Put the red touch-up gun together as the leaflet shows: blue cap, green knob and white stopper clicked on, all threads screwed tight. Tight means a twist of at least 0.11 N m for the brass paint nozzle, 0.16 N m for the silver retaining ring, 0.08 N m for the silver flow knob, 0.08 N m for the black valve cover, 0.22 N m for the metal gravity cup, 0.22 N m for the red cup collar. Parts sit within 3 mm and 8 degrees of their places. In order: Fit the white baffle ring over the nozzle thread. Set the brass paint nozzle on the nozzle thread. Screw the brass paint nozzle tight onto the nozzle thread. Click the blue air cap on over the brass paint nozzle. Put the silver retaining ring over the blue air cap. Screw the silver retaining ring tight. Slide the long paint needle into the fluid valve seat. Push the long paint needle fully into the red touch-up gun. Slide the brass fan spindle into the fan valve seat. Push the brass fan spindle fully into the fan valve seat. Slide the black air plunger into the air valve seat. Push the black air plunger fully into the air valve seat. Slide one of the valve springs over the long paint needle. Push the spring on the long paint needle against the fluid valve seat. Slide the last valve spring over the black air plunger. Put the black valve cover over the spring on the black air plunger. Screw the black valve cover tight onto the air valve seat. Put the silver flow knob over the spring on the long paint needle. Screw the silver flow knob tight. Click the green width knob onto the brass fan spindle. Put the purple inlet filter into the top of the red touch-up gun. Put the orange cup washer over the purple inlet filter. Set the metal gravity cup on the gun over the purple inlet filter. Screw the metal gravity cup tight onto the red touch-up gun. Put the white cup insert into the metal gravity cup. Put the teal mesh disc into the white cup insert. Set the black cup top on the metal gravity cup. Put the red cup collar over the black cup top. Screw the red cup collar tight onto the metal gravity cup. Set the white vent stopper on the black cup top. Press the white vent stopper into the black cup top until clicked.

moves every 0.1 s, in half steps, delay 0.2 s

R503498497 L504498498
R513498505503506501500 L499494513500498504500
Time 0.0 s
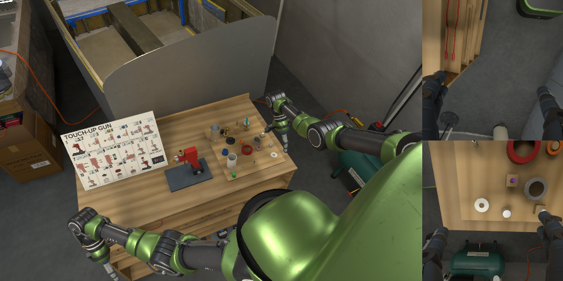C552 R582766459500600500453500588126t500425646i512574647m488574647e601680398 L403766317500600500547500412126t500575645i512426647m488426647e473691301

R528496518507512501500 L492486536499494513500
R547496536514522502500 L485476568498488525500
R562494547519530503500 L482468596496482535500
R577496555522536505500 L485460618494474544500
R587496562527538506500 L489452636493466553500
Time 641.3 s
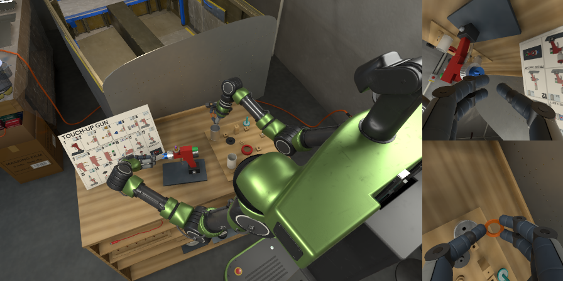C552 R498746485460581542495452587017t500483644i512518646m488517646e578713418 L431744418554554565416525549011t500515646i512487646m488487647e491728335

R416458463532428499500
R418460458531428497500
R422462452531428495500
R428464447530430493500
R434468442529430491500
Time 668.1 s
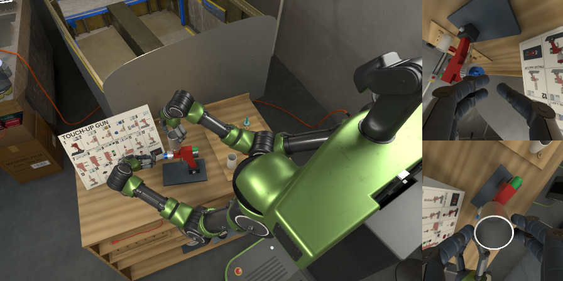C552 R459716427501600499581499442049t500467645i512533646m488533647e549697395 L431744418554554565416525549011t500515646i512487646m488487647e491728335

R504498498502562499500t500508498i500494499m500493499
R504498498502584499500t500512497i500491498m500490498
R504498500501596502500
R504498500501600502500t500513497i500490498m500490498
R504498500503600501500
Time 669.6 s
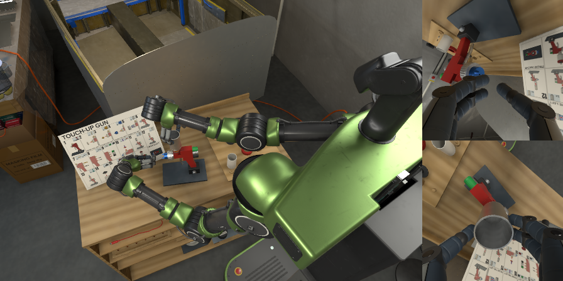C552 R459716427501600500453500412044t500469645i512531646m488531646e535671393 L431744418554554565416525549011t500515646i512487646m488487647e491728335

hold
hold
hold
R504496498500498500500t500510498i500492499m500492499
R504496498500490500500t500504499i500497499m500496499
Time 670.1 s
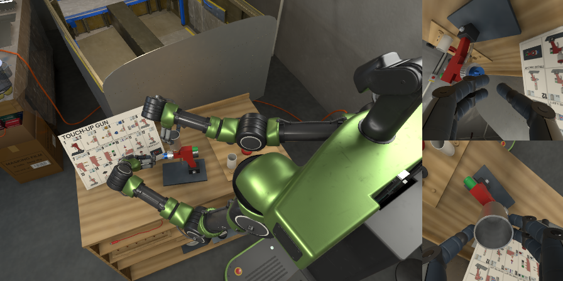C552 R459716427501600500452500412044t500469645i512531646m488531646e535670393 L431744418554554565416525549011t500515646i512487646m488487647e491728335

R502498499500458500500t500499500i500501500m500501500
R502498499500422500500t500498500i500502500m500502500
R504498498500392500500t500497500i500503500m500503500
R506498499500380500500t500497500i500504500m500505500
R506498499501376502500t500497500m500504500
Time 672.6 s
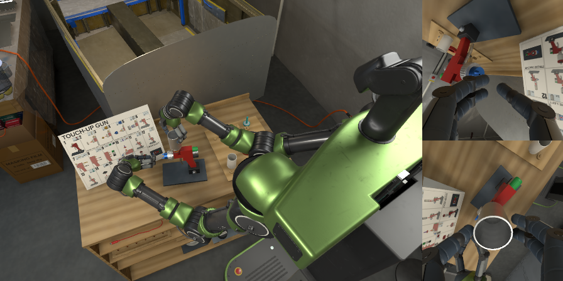C552 R459716427501600500581499442050t500466645i512533646m488533646e549697395 L431744418554554565416525549011t500515646i512487646m488487647e491728335

R504498498501562502500t500507499i500496499m500495499
R504498498501584502500t500511497i500493498m500491498
R504498500500596500500t500512497m500491498
R504498500500600500500t500512497i500491499m500490498
R504498500502600499500
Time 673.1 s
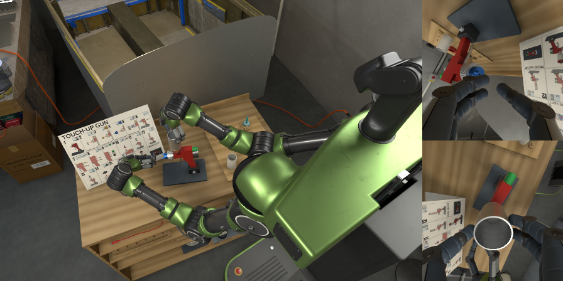C552 R459716427500600500557499418045t500469645i512530646m488531646e546694393 L431744418554554565416525549011t500515646i512487646m488487647e491728335

R504498500502600499500
R504498500502600499500
R504498500502600499500
R504496500503594501500
R504496500503568501500
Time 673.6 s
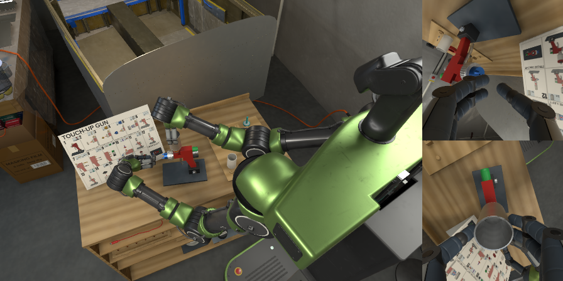C552 R460716427501600499488499401044t500469644i512530646m488531646e539680392 L431744418554554565416525549011t500515646i512487646m488487647e491728335

hold
hold
hold
R505498502500500500500
hold
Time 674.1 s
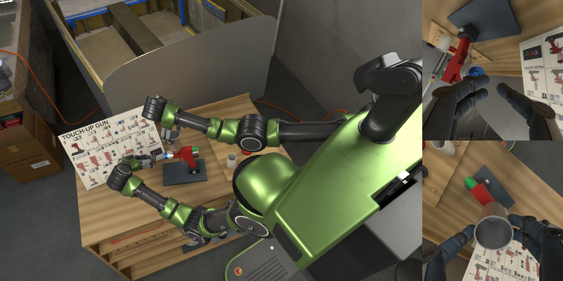C552 R460716427501600500453500412044t500469644i512530646m488531646e535671393 L431744418554554565416525549011t500515646i512487646m488487647e491728335

hold
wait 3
Rt500507499i500494499m500493499
R504498500501490502500t500501500i500499500m500499500
R503498501500458500500t500499500i500501500m500501500
R503498501498420501500t500497500i500502500m500502500
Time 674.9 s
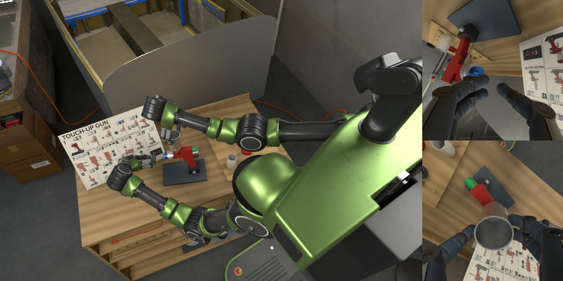C552 R460716427501600500452500412045t500469645i512531646m488532646e535671393 L431744418554554565416525549011t500515646i512487646m488487647e491728335

R504498498498390501500t500496500i500503500m500503500
R504498498501378502500i500503500m500503500
R504498498501376502500
R504498500501376502500t500498500i500502500
R504498500500374500500m500501500
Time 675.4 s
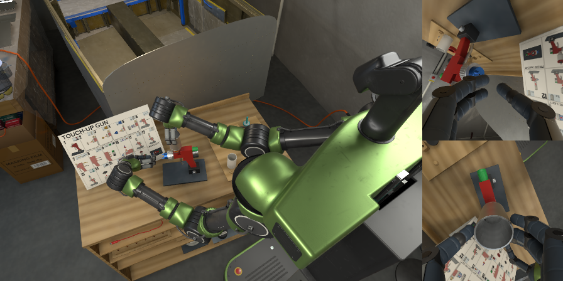C552 R459716427501600499513499401052t500465645i512535646m488535646e543689392 L431744418554554565416525549011t500515646i512487646m488487647e491728335

R504498500501380502500t500498500
R502498499501414502500t500498501i500501500
hold
hold
hold
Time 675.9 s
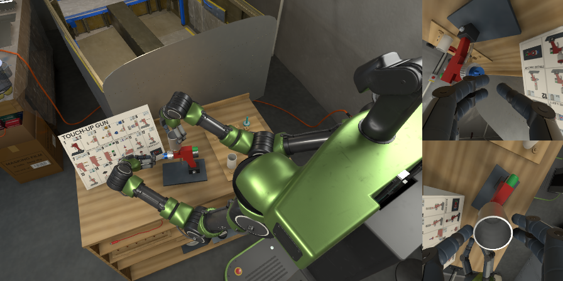C552 R459716427501600500580499440056t500462645i512536646m488536646e549697395 L431744418554554565416525549011t500515646i512487646m488487647e491728335

hold
Rt500504500i500496500m500496500
R504498500500502500500t500505500i500495500m500495500
Rt500505500
R504498500500508500500t500505500i500495500m500496500
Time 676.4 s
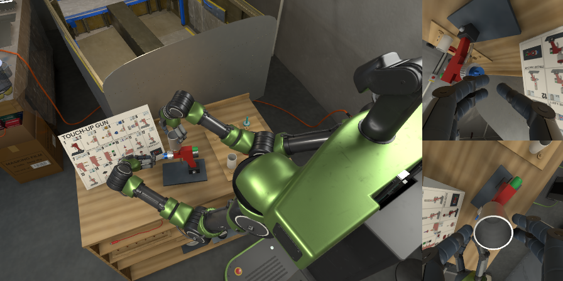C552 R459716427501600500581500442054t500464646i512535646m488535646e549697395 L431744418554554565416525549011t500515646i512487646m488487647e491728335

R504498498500532500500t500504499i500498500
R504498498500562500500t500508498i500494499m500494499
R504498498500584500500t500512497i500492498m500490498
R504498498500596500500
R504496500503600501500t500513497i500491498m500489498
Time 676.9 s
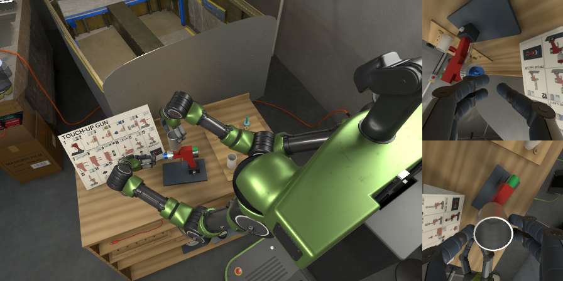C552 R459716427501600499567499426046t500468645i512531646m488532646e547695394 L431744418554554565416525549011t500515646i512487646m488487647e491728335

R504496500503600501500
R504496500503600501500
R504496500502600499500t500512497
R504496500502602499500
R504496500502596499500
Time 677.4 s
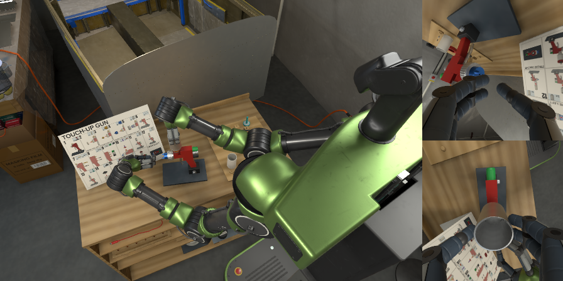C552 R460716427500600499503499400045t500469645i512530646m488531646e540685392 L431744418554554565416525549011t500515646i512487646m488487647e491728335

R504496500502570499500
hold
hold
hold
hold
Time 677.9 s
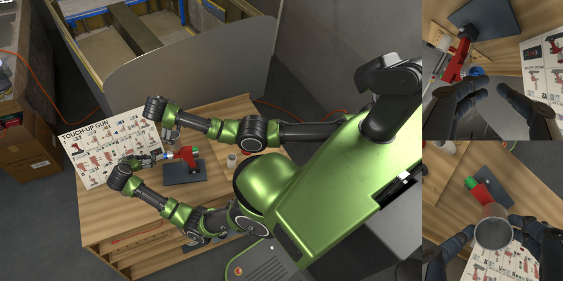C552 R460716427501600500453500412045t500469645i512530646m488531646e536672393 L431744418554554565416525549011t500515646i512487646m488487647e491728335

hold
Rt500507499i500494499m500493499
R503496503500492500500t500501500i500499500m500499500
R503496501500460500500t500499500i500501500m500501500
R503498501500422500500t500498500i500502500m500503500
R504498500500390500500t500497500i500503500m500503500
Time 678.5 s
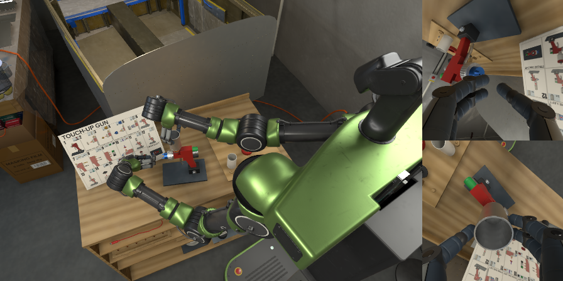C552 R460716427501600500458500409047t500468645i512532646m488533647e536673393 L431744418554554565416525549011t500515646i512487646m488487647e491728335

R504498500500378500500t500496500i500503500m500503500
R506498499501374502500
R504498498499374503500i500502500
R504498498499374503500t500498500m500501500
R503498501501382502500
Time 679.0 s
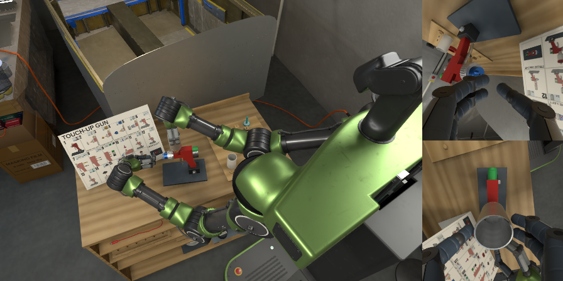C552 R459716427501600500539499408054t500464645i512535646m488536646e545692392 L431744418554554565416525549011t500515646i512487646m488487647e491728335

R503498501501416502500i500501500
R503498501501454502500
hold
hold
hold
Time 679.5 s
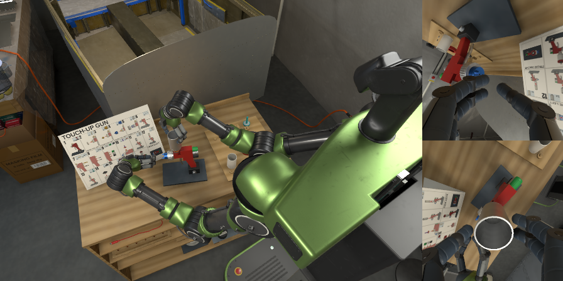C552 R459716427500600500582500442056t500462645i512536646m488536646e549697395 L431744418554554565416525549011t500515646i512487646m488487647e491728335

hold
R504498500500502500500t500505500i500495500m500495500
R504498500500504500500
Rm500495500
R504498498500508500500t500501500i500499500m500499500
R504498498500532500500t500504500i500498500m500497500
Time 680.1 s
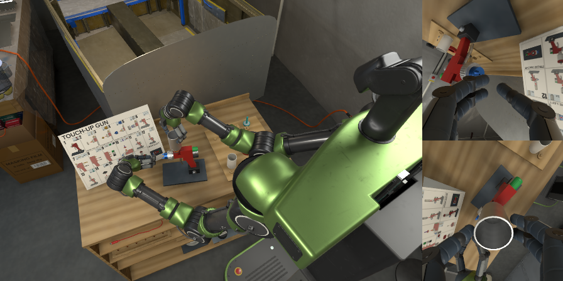C552 R459716427500600500581500441048t500467645i512532646m488532647e549697395 L431744418554554565416525549011t500515646i512487646m488487647e491728335

R504498500500560500500t500508498i500494499m500494499
R504498500500584500500t500512497i500491498m500491498
R504498500502596499500m500491498
R504498500502600499500t500512497i500491498m500489498
R504496500502600499500t500512498
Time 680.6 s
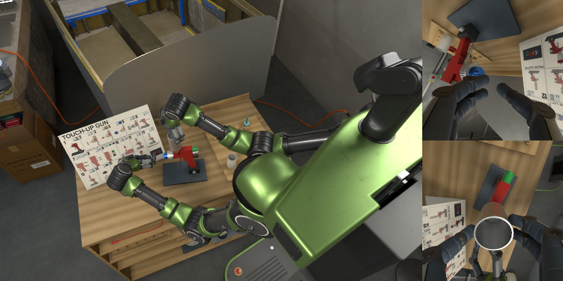C552 R459716427501600499551499414044t500469645i512530646m488531646e546694393 L431744418554554565416525549011t500515646i512487646m488487647e491728335

R504496500503600501500
R504496500503600501500
R504496500502600499500
R504496500502596499500
R505496502502568499500
